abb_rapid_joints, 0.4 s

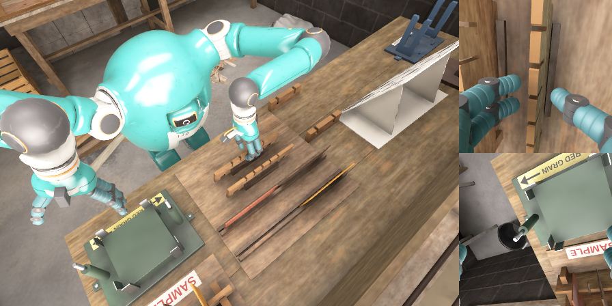R joints 34 138 12 103 -51 107 143, 349 -399 288, -11 -25 -96, 46 84 -28, 126, tips 0 -75 146, 12 74 147, -12 74 147. L joints 118 47 -68 116 -78 94 -93, 394 25 94, 1 0 -100, -99 15 -1, 28, tips 0 23 145, 12 -21 147, -12 -22 146. Torso joints 391. Base. Camera 714 -305 742, -44 36 -82, 71 70 -7
T_ROB_R: MoveAbsJ [33.7,137.9,11.9,103.2,-51.1,107.3,143.5], vmax, fine, tool0;
T_ROB_R: g_MoveTo 126.1;
T_ROB_R: Set_thumb [0.0,-74.9,145.6];
T_ROB_R: Set_index [11.5,73.6,146.7];
T_ROB_R: Set_middle [-11.5,73.6,146.7];
T_ROB_L: MoveAbsJ [118.1,47.3,-68.2,115.5,-78.3,94.2,-93.3], vmax, fine, tool0;
T_ROB_L: g_MoveTo 27.8;
T_ROB_L: Set_thumb [0.0,23.0,145.2];
T_ROB_L: Set_index [11.5,-21.3,146.7];
T_ROB_L: Set_middle [-11.5,-22.4,146.2];
Set_torso [391.5];
Set_base [0.0,0.0,0.0];

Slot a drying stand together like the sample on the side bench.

T_ROB_L: MoveAbsJ [116.3,47.0,-69.4,116.3,-80.7,93.0,-93.0], vmax, fine, tool0;
T_ROB_L: g_MoveTo 15.2;
T_ROB_L: Set_thumb [0.0,16.6,145.2];
T_ROB_L: Set_index [11.5,-13.5,146.8];
T_ROB_L: Set_middle [-11.5,-16.1,146.2];
Set_base [-0.1,0.2,0.0];
